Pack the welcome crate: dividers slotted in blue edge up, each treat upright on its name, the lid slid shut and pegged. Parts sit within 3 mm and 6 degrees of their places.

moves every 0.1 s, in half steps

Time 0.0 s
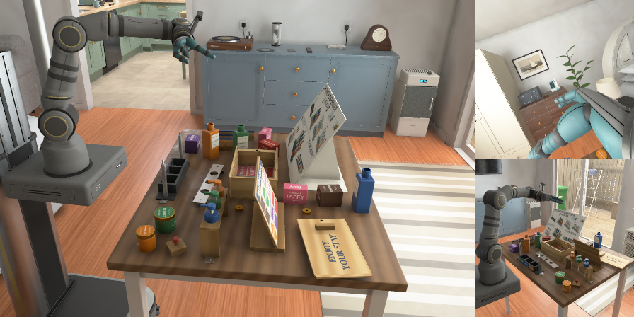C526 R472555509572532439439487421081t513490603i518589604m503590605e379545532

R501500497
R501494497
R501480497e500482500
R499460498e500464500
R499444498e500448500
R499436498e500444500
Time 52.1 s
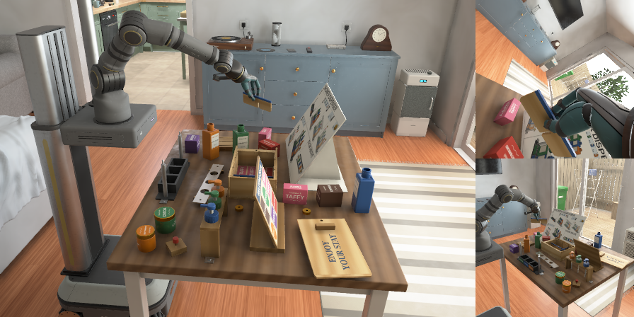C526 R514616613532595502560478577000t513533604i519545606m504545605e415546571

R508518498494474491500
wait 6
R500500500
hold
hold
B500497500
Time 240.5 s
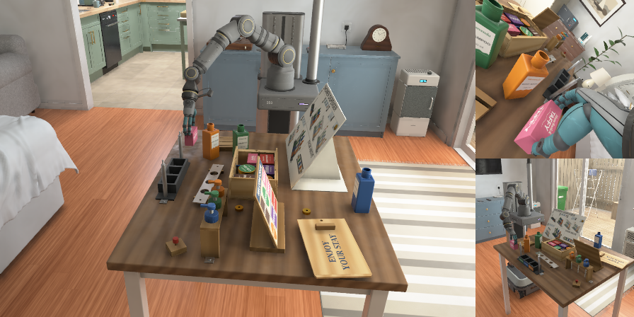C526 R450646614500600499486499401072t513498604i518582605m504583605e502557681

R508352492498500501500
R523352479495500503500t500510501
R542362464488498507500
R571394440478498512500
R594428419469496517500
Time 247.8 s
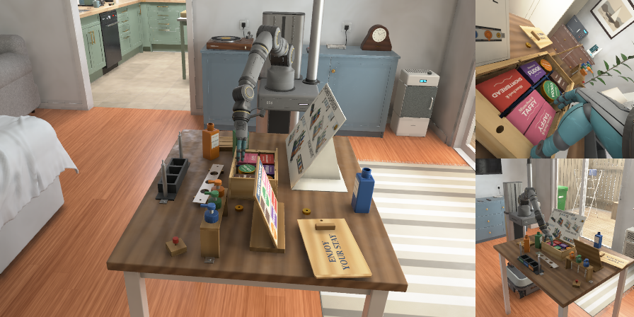C526 R502653566497600499491498400079t512494604i518585605m504586606e527565655

Ri500500501
R498488501t501502501
R498466501i500502499
R500446500i500502500
R500438500m500501500
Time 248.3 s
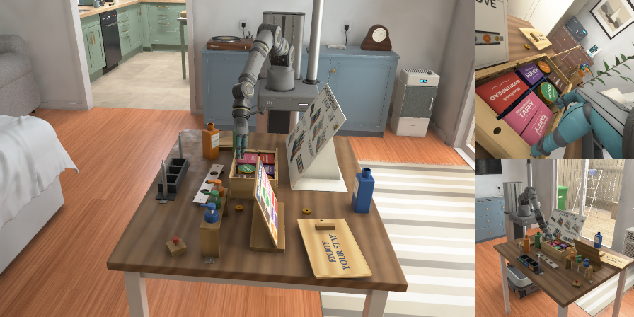C526 R502649566497600499491498400076t513496605i518585606m504586606e528563656

R500448500
hold
hold
Ri500499500
hold
hold
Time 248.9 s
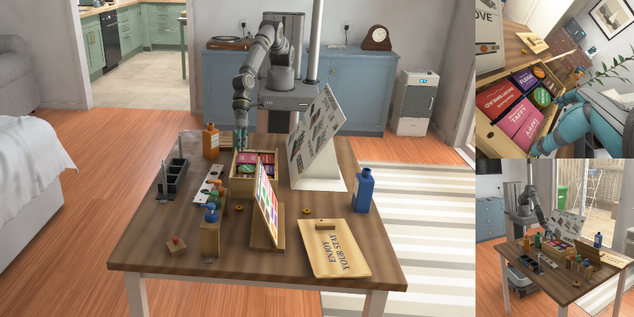C526 R502642566497600499491498400077t513496605i518585605m504587606e530560657

hold
hold
B504498500
B513492500
B523485500
B527482500
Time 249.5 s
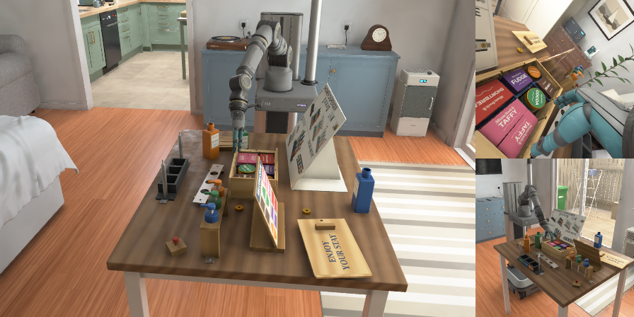C526 R497642561497600498491498400077t513496605i518585605m504587606e526560653

B520487499
hold
hold
hold
hold
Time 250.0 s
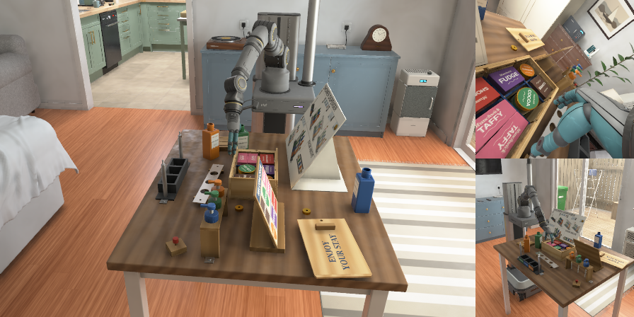C526 R495642558497600499490498400077t513496605i518585605m504587606e522560649

hold
hold
hold
R513502488497494503500i500498500m500496499
R526506474491488506500t500508501i500494501m500498500
R543510459487480512500t500500499i500498500m500499500
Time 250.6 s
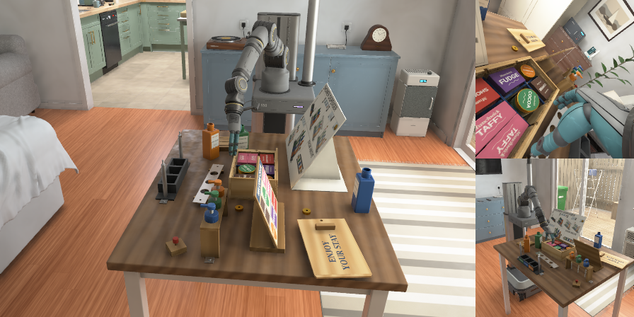C526 R496643556496600497493497400073t513498605i518582605m504584605e523560648

R552512449484476517500t500504500i500497500m500498500
R560512444484474517500t500496499i500502500m500498500
R563514442484472519500
R561514442484472519500
R560514440483474521500
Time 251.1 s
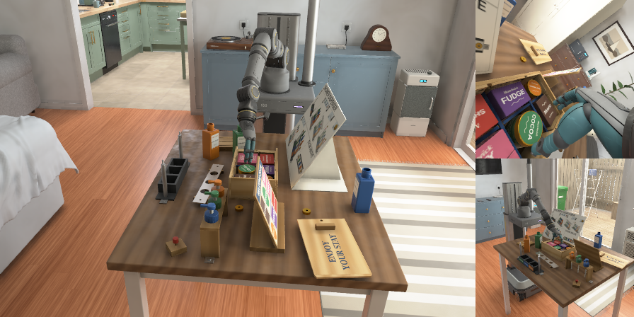C526 R507645544486598485512487402073t513497604i518583606m504583605e524566644

R559512443485474521500
R556514447486476518500
R542522457490482515500
R531530471491486511500
R516534483
